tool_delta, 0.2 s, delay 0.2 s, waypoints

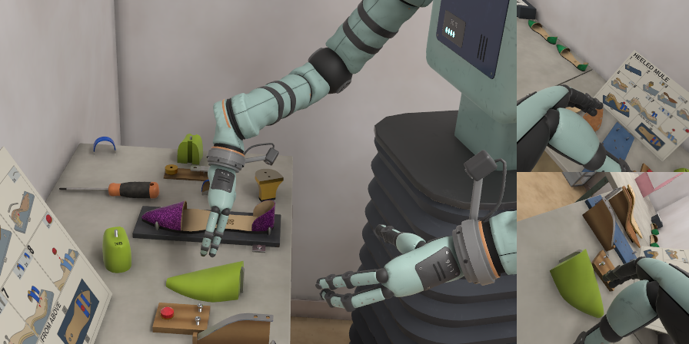R -44 696 1065, -20 98 1, -8 0 -100, 81, tips 13 -10 103, 18 89 104, 3 90 105. L 126 456 661, -58 36 73, 67 -31 68, 81, tips 13 10 103, 18 -89 104, 3 -89 105. Base. Camera 769, 2 47 88, 100 -5 0

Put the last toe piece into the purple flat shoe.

R516529517502500507500 L500500499 B500500500
